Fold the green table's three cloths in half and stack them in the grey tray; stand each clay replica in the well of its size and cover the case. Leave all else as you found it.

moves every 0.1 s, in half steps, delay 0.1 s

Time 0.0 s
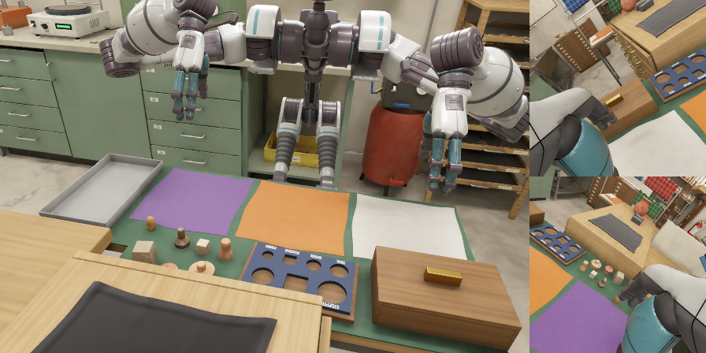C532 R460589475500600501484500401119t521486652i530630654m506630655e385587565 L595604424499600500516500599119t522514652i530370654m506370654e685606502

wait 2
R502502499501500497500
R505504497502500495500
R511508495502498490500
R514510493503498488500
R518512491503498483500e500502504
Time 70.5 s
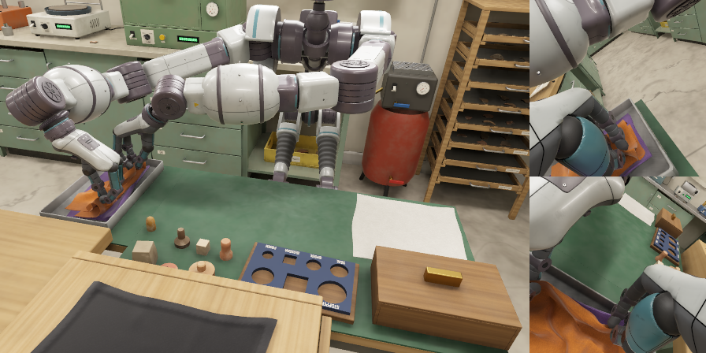C532 R407633436491600503597510477000t521554651i532569654m506564652e397600543 L417633475489599502597511477000t521446651i533432653m506432653e559576474

R487472501500500504500 L487472501502500508500
R485468501501500506500 L486470502502500510500
R484468503501500506500 L486468502502500510500
R485466501501500506500 L486468502502500510500
R483466501501500506500 L484468503502498510500
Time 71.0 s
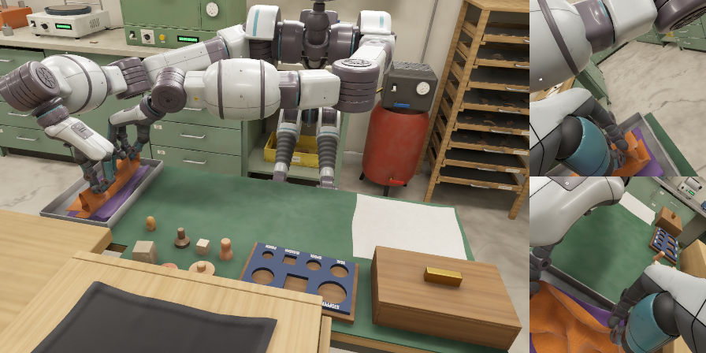C532 R403625437486599503596514477000t521554651i532569654m506564652e397596542 L413625476481598504595519477000t521446651i533432653m506432653e559576474

R483468501503500505500 L482468504503498512500
R481466502503500505500 L482466504503500512500e498498501
R482464504503500505500 L484466503503500512500
R481462502501500506500 L484464503501500513500
R484462503501500506500 L482466504501500513500
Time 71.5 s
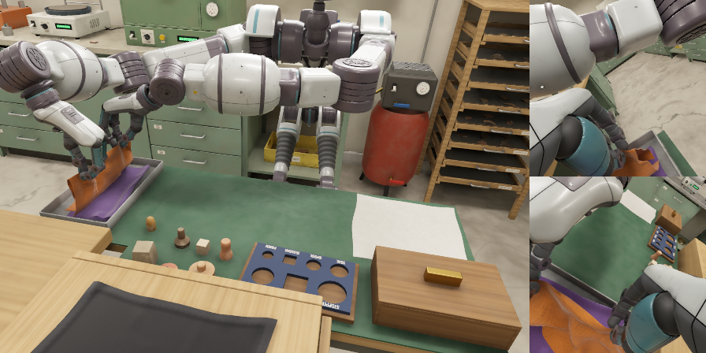C532 R398616438481598505595519477000t521554651i532569654m506564652e397591540 L408616477472596506593529478000t521447651i533432653m506432653e559576474

R483464501501500506500 L481464502503500512500
R481464502501500506500 L482464504503500512500
R479466503503500505500 L480468505503500512500e496502502
R478468504503500505500 L478470506502500514500e494492501
R476474505502500508500i497477489 L478476504502500514500e496488502
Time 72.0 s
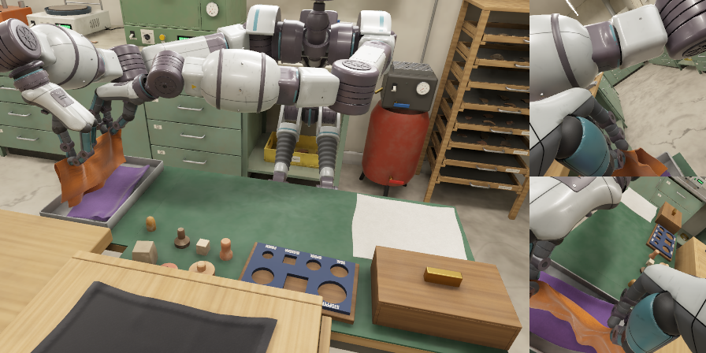C532 R393607438477597506594524478000t521554651i532569654m506564652e398586537 L403607478462592509590539479000t521447651i533432653m506432653e558577474

R473480504502500508500 L475482503501500513500e491498504
R473486504501500506500 L471486505503500512500e486512507
R469492504502500508500i496477490 L468492506503502512500e480522509
R465494505502500508500 L465496505503500512500e478514510
R467498505502500508500 L468502506502500510500e478508510
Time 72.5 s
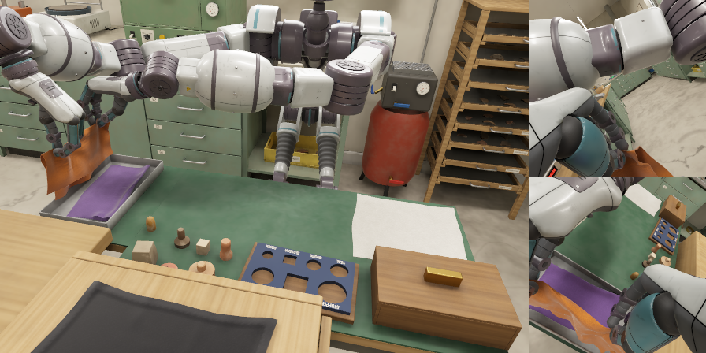C532 R385604440470595507593530478000t521553651i532569654m506564652e398582537 L395604479452587511585549480000t521447651i533432653m506432653e554579476

R471504505 L472506507501500506500e478506510
R479510503502500504500t505531485i497477489 L479512503500500504500e484510508
R483516501502500504500 L486514502
R491514500 L492514502
R496508500i491480491 L496508500501500502500
